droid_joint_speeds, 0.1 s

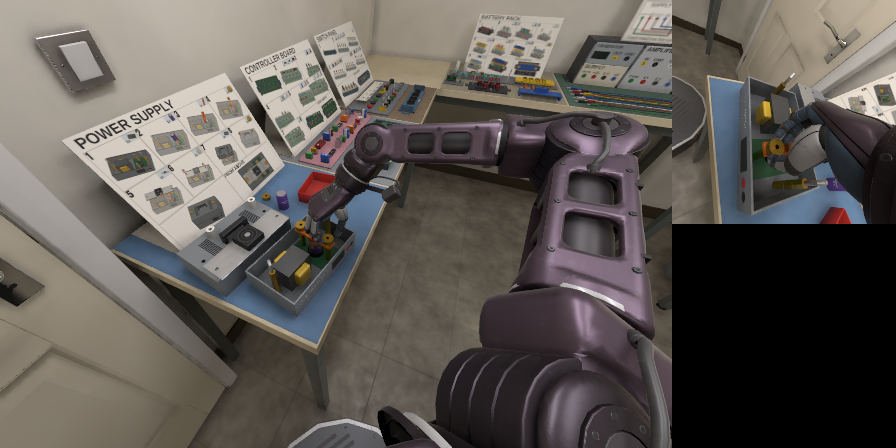R joints 116 67 -123 109 126 -54 -54, 429 -210 91, 0 -1 -100, 19 98 -1, 23, tips 13 20 104, 20 57 105, 5 56 105, -8 35 47, -18 35 43. Torso joints 600. Base. Head -31 46. Camera 120 -45 483, 60 -36 -72, -51 -86 0

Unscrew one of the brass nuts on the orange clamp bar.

[0.43, 0.25, -0.37, 0.71, -1.77, 0.48, 2.86, 0.69, 0.000, 0.000, 0.000, 0.000, 0.000, 0.000, 0.000, 0.000, 0.000, 0.000, 0.000, 0.012, 0.005, -0.006, 0.012, -0.002, 0.000, 0.000, 0.00, 0.00, 0.00]
